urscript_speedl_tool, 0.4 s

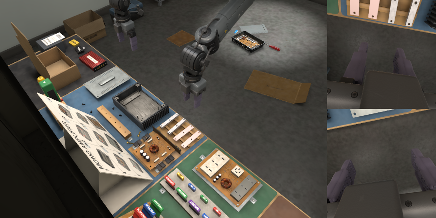R -217 696 1048, -1 100 0, -66 0 75, 94. L 64 736 688, 0 100 0, -66 0 75, 44. Base. Camera 868, -5 75 66, 100 7 0

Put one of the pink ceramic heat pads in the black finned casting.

speedl(in_tool([0.000, 0.000, 0.000, 0.00, 0.00, 0.00]), a=5) # right
rq_move(0) # right
speedl(in_tool([0.102, -0.053, 0.137, 0.00, 0.00, 0.02]), a=5) # left
rq_move(171) # left
set_base([0.000, 0.000, 0.000])
